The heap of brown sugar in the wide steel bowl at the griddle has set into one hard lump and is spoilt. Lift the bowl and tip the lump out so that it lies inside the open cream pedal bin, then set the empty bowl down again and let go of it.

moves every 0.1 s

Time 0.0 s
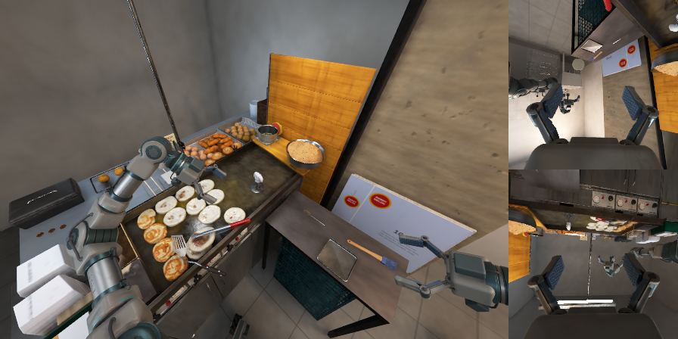C542 R585612292433554551444509418096e634646219 L470608345574567491516495599096e382620309

R500499499 L500499499
B504501498
B515502492
R500499500 B529504483
B542506476
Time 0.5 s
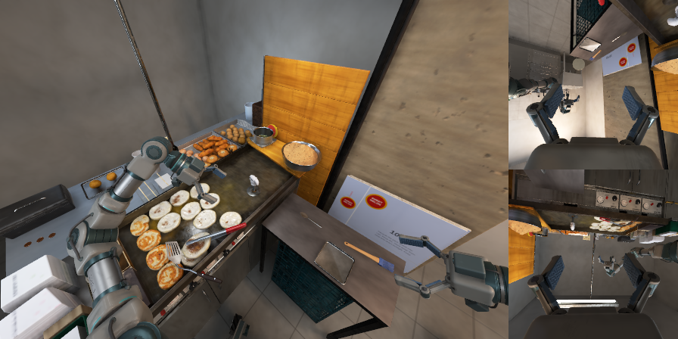C542 R586612293433553551444509418096e634647219 L471608346574567492516495599096e381620307

B552508471
L499499501 B558509467
B559508466
B557507468
B552507471
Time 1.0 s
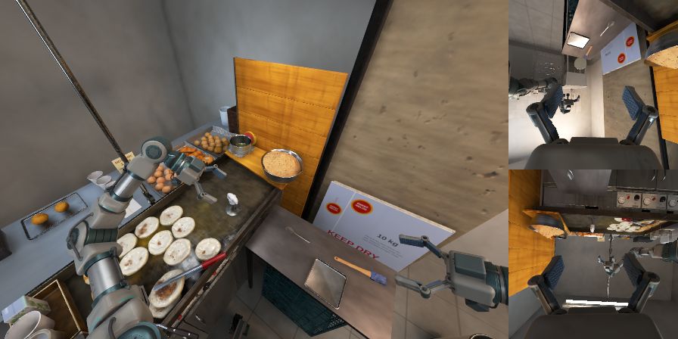C542 R585612292433554551444509418096e634646217 L471608345574567491516495599096e381620304

B541506476
B527504484
B513502493
hold
hold
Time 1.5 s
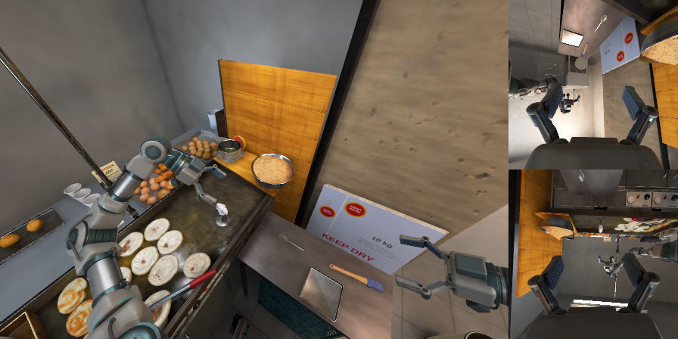C542 R585612292433554551444509417096e635646218 L470608344574567491516495599096e382620308

hold
hold
hold
hold
hold
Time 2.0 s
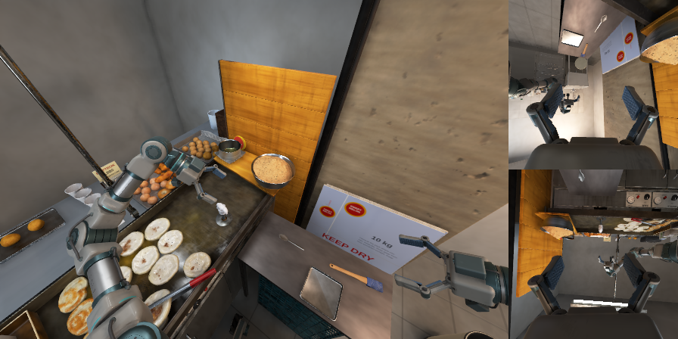C542 R585612292433554551444509417096e634646219 L470608345574567491516495599096e382620309

R498499499500500504500 L499500501501500499500
R497499500500500509500 L499503504503500498500
R496499501500499513500 L499505506504500497500
R494499501500499516500 L498505507505500496500
R493500502500499518500 L498506508506500495500
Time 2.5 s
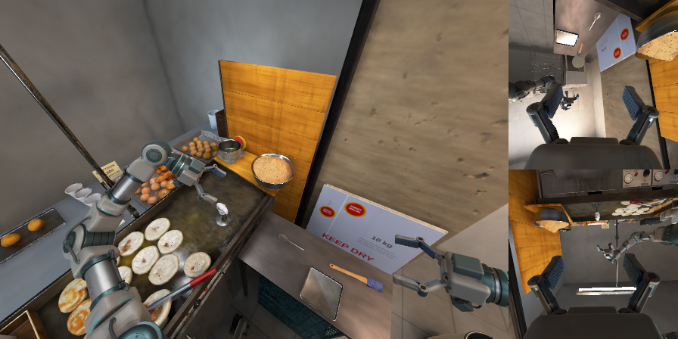C542 R583612293423538550444497417096e632653218 L470611348577564495516488598096e380622307

R493500502500499519500 L498507509506500495500
R494499502500499519500 L498508511507499494500
R494499502499499519500 L497509513507499494497
R493500502498498519500 L497509513508499494500
R493500503498498519497 L498509513508499494500
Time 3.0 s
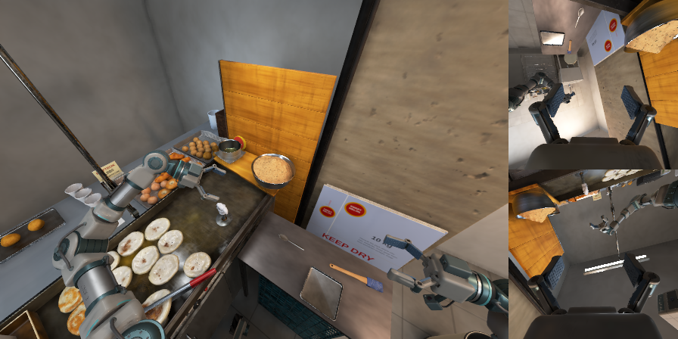C542 R580612294413513548450478416096e625667218 L469615354583556503513475596093e376624302

R493500503498498519500 L498509513508499494500
R494500503498499518496 L498509513508499494500
R494501504498499518500 L498509514508499494500
R494501505497498519500 L498509514508499494500
R494501506496497519500 L498509515508498495497
